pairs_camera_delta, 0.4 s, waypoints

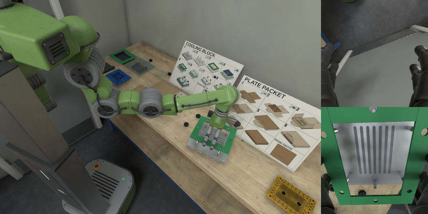R 263 131 916, -1 70 71, -50 61 -62, 126, tips 19 -85 140, 18 86 139, -18 86 139, -18 -85 139. L -857 -24 1202, 0 70 71, -94 25 -25, 126, tips 18 74 147, 18 -74 147, -18 -74 147, -18 74 147. Base. Camera 832, 0 -70 -71

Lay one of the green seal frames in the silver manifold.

R: position x=+0 y=+3 z=+2 rotation rx=+0.0 ry=+0.2 rz=+0.2 thumb thumb_x=+0 thumb_y=+23 thumb_z=+8 index index_x=+0 index_y=-31 index_z=+10 middle middle_x=+0 middle_y=-38 middle_z=+11 ring ring_x=+0 ring_y=+34 ring_z=+10 | L: position x=+0 y=+0 z=+0 rotation rx=-0.1 ry=-0.1 rz=-0.2 | base forward=+0 left=+0 turn_left=+0.0
